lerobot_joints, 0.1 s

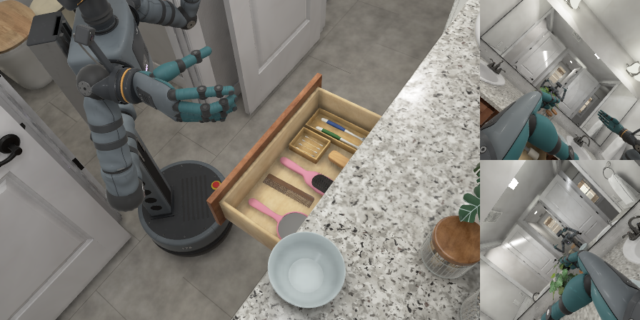R joints 40 80 38 122 57 -91 112, 346 -413 697, 97 25 -1, 25 -96 9, 96, tips 15 -12 123, 21 106 124, 4 106 125, -13 107 122, -28 104 102. L joints 35 26 14 128 98 -67 66, 350 80 561, -22 -97 4, -94 20 -28, 96, tips 15 12 123, 21 -106 124, 4 -106 125, -13 -107 122, -28 -104 102. Torso joints 711. Camera 396 -881 1158, -5 54 -84, 98 -11 -14
{"right_j1.pos": 40.4, "right_j2.pos": 79.8, "right_j3.pos": 38.2, "right_j4.pos": 122.0, "right_j5.pos": 56.9, "right_j6.pos": -90.9, "right_j7.pos": 111.6, "right_grip.pos": 100, "right_thumb_x.pos": 14.9, "right_thumb_y.pos": -12.0, "right_thumb_z.pos": 123.1, "right_index_x.pos": 21.1, "right_index_y.pos": 105.6, "right_index_z.pos": 124.2, "right_middle_x.pos": 3.9, "right_middle_y.pos": 106.3, "right_middle_z.pos": 125.3, "right_ring_x.pos": -12.6, "right_ring_y.pos": 106.7, "right_ring_z.pos": 121.6, "right_little_x.pos": -28.2, "right_little_y.pos": 104.3, "right_little_z.pos": 102.2, "left_j1.pos": 34.6, "left_j2.pos": 26.4, "left_j3.pos": 13.6, "left_j4.pos": 128.4, "left_j5.pos": 98.5, "left_j6.pos": -66.8, "left_j7.pos": 65.7, "left_grip.pos": 100, "left_thumb_x.pos": 15.0, "left_thumb_y.pos": 12.0, "left_thumb_z.pos": 123.1, "left_index_x.pos": 21.1, "left_index_y.pos": -105.6, "left_index_z.pos": 124.2, "left_middle_x.pos": 4.0, "left_middle_y.pos": -106.2, "left_middle_z.pos": 125.3, "left_ring_x.pos": -12.6, "left_ring_y.pos": -106.9, "left_ring_z.pos": 121.5, "left_little_x.pos": -28.2, "left_little_y.pos": -104.4, "left_little_z.pos": 102.2, "t1.pos": 710.8}

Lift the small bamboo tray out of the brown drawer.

{"right_j1.pos": 40.3, "right_j2.pos": 81.7, "right_j3.pos": 37.5, "right_j4.pos": 120.8, "right_j5.pos": 57.8, "right_j6.pos": -89.7, "right_j7.pos": 112.3, "right_grip.pos": 100, "right_thumb_x.pos": 14.9, "right_thumb_y.pos": -12.0, "right_thumb_z.pos": 123.1, "right_index_x.pos": 21.1, "right_index_y.pos": 105.6, "right_index_z.pos": 124.3, "right_middle_x.pos": 3.9, "right_middle_y.pos": 106.3, "right_middle_z.pos": 125.3, "right_ring_x.pos": -12.6, "right_ring_y.pos": 106.7, "right_ring_z.pos": 121.6, "right_little_x.pos": -28.2, "right_little_y.pos": 104.3, "right_little_z.pos": 102.2, "left_j1.pos": 36.1, "left_j2.pos": 26.8, "left_j3.pos": 13.1, "left_j4.pos": 128.0, "left_j5.pos": 98.2, "left_j6.pos": -66.8, "left_j7.pos": 66.8, "left_grip.pos": 100, "left_thumb_x.pos": 15.0, "left_thumb_y.pos": 12.0, "left_thumb_z.pos": 123.1, "left_index_x.pos": 21.1, "left_index_y.pos": -105.6, "left_index_z.pos": 124.2, "left_middle_x.pos": 4.0, "left_middle_y.pos": -106.2, "left_middle_z.pos": 125.3, "left_ring_x.pos": -12.6, "left_ring_y.pos": -106.9, "left_ring_z.pos": 121.5, "left_little_x.pos": -28.2, "left_little_y.pos": -104.4, "left_little_z.pos": 102.2, "t1.pos": 685.8}
